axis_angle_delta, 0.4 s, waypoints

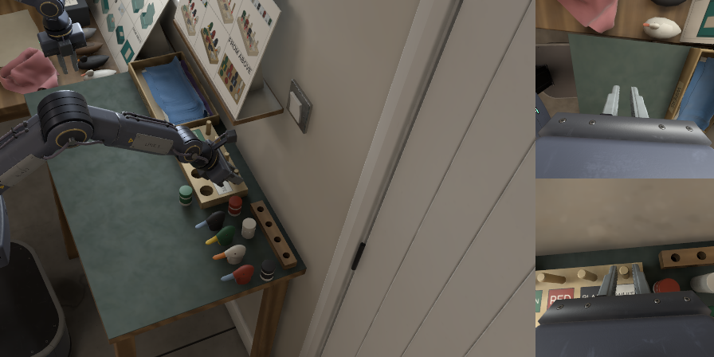R 711 -297 56, 64 -7 -77, -10 -99 0, 25. L 458 180 131, 9 -1 -100, 99 -9 9, 18. Base. Camera 93 -1202 1362, 40 50 -76, 85 -52 11

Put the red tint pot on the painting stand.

right position: -0.1 0.0 0.2; gripper: 3.4
left position: 0.0 0.0 0.0
base: 0.0 0.0 0.0
